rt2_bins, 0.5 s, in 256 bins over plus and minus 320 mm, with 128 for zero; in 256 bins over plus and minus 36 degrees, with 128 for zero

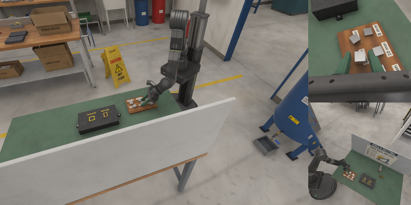R 614 124 47, 55 -46 -69, -64 -77 0, 38. Base. Camera 1087 706 816, -49 -49 -72, -70 71 -1

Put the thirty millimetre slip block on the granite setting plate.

0 129 127 124 128 128 128 254 128 128 128
